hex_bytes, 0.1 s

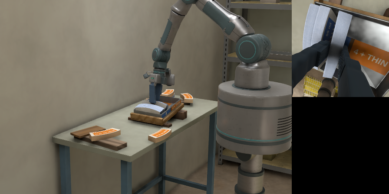R 56 604 2240, -11 98 -17, 52 20 83, 23. Camera 704, 0 25 97, 100 -1 0

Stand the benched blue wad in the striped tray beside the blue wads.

801804804800800800FFF
